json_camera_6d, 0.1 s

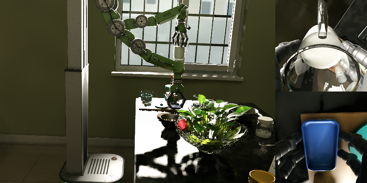R 254 92 1996, -4 97 24, -100 -3 -1, 61, tips 18 -39 146, 18 38 147, -18 38 146, -18 -39 147. L 313 -350 2230, -4 97 24, 50 23 -83, 65, tips 19 42 146, 18 -39 146, -18 -40 146, -18 43 146. Base. Camera 1354, 4 -97 -24
{"right": {"position": [0.254, 0.092, 1.996], "rotation": [-0.001, 0.237, -0.971, -0.999, -0.035, -0.007], "gripper": 0.061, "thumb": [0.018, -0.039, 0.146], "index": [0.018, 0.038, 0.147], "middle": [-0.018, 0.038, 0.146], "ring": [-0.018, -0.039, 0.147]}, "left": {"position": [0.313, -0.350, 2.230], "rotation": [0.864, -0.091, 0.496, 0.503, 0.230, -0.833], "gripper": 0.065, "thumb": [0.019, 0.042, 0.146], "index": [0.018, -0.039, 0.146], "middle": [-0.018, -0.040, 0.146], "ring": [-0.018, 0.043, 0.146]}, "base": [0.000, 0.000, 0.000]}

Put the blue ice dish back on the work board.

{"right": {"position": [0.254, 0.091, 1.995], "rotation": [-0.001, 0.237, -0.971, -0.999, -0.034, -0.007], "gripper": 0.063, "thumb": [0.018, -0.040, 0.146], "index": [0.018, 0.040, 0.147], "middle": [-0.018, 0.039, 0.146], "ring": [-0.018, -0.039, 0.147]}, "left": {"position": [0.313, -0.353, 2.228], "rotation": [0.864, -0.092, 0.496, 0.503, 0.230, -0.833], "gripper": 0.050, "thumb": [0.018, 0.014, 0.139], "index": [0.023, 0.004, 0.132], "middle": [-0.013, 0.004, 0.132], "ring": [-0.013, -0.002, 0.131]}, "base": [0.000, 0.000, 0.000]}
